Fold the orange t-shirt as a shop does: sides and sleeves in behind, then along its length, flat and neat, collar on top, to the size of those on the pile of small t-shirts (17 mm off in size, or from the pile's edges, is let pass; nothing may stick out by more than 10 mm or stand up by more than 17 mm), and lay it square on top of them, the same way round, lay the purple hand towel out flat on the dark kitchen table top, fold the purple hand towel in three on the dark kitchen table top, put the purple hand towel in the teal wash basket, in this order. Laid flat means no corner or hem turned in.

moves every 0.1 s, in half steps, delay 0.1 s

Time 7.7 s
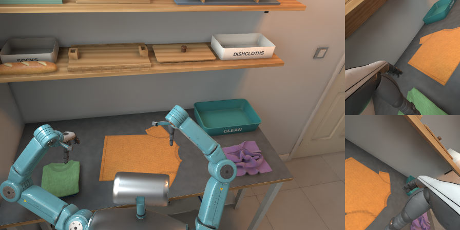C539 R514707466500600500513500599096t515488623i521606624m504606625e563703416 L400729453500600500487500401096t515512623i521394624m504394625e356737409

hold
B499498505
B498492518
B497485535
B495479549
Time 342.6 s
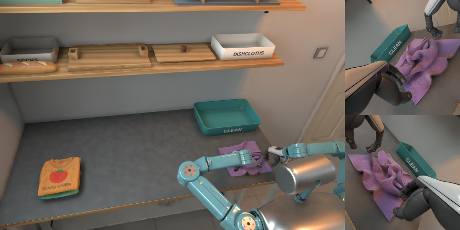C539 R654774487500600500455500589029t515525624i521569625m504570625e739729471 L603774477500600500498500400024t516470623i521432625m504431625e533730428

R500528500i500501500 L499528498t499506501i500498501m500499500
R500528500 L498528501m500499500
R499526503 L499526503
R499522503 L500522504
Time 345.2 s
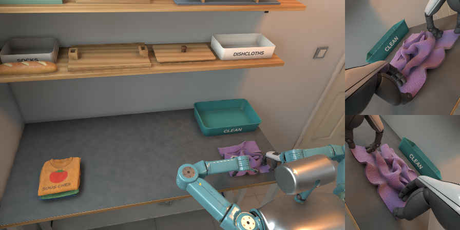C539 R654783488500600501455499589024t515527625i521566626m504567626e739735472 L603783478500600501498501400026t515474625i521434626m504433626e532736429

R499508503t500506499i500492499m500494499 Lt500493500i500507500m500506500
R499506503t500506499i500492499m500494499 L501506502i500507500
R499506503t500506500i500492500m500494500 L501506502t500494499i500508499m500506499
R499506503i500494500m500495500 L501506502t500493499i500508499m500506499
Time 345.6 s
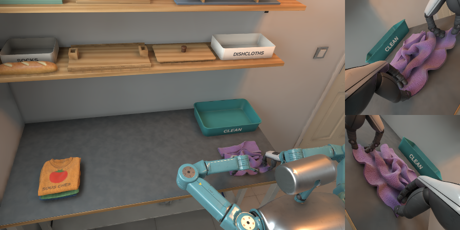C539 R654783489500600501455499589014t515532624i521559626m504561625e739735473 L603783478500600501498501400016t515469625i521439626m504437626e532736429

R499506503t500505500i500492499m500495500 L501506502i500507499m500506499
R499506503t500507500i500491499m500495500 L500506504t500495500i500506500m500505500
R499506503t500507499i500492498m500495500 Lt500495500i500506499m500504500
Rt500503499i500493498m500494500 L501508502t500495500i500507499m500504500
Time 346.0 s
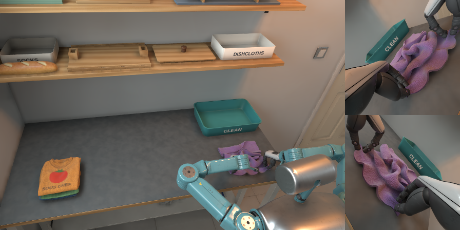C539 R654783489500600501455500589004t515534626i522552626m504556626e738735473 L603783479500600501498501400003t515464625i521447626m504444625e532736429

R499508503m500494500 Lt500493499i500507498m500505500
Ri499498500m500494500 L500506500t500497499m500505500
R500506500t500506499m500498499 Li499502499m500505500
Rt502520494i498490496m501495496 Lm500506500
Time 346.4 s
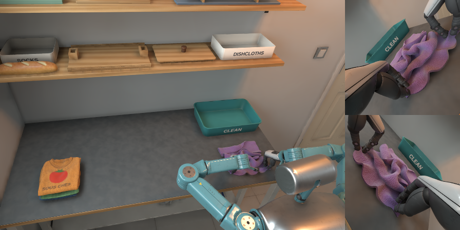C539 R653783490500600501455500589003t515533626i521550626m504552627e738735473 L603783479500600501498501400001t515465625i522449626m504448626e533736429

Rt504532487i498482491m501490494 Lt501490497i499505498m500503498
Rt505540480i498477487m501488493 Lt503477492i498514495m500506496
R501506502t505539481i498477488 Lt504465484i498522490m501510493
Lt505462481i498524487m501512493
